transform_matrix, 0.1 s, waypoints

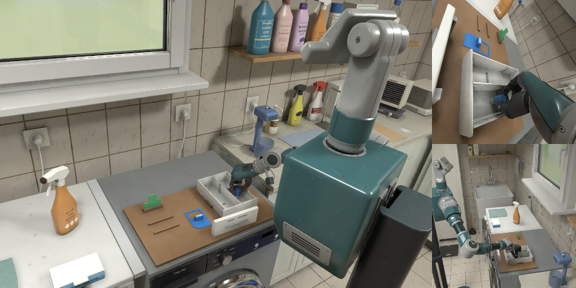R 506 -330 66, 20 -11 -97, 76 65 8, 7, tips 15 31 124, 16 62 126, 7 45 63, -10 42 56, -22 41 51. Camera -130 594 896, 56 -67 -49, -73 -68 9
matrix: -0.624 0.756 0.198 0.506 0.752 0.650 -0.108 -0.330 -0.210 0.082 -0.974 0.066; gripper: 0.007; thumb: 0.015 0.031 0.124; index: 0.016 0.062 0.126; middle: 0.007 0.045 0.063; ring: -0.010 0.042 0.056; little: -0.022 0.041 0.051

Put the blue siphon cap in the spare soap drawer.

matrix: -0.616 0.763 0.197 0.506 0.758 0.642 -0.115 -0.329 -0.214 0.079 -0.974 0.055; gripper: 0.000; thumb: 0.016 0.042 0.121; index: 0.017 0.052 0.122; little: -0.021 0.041 0.052
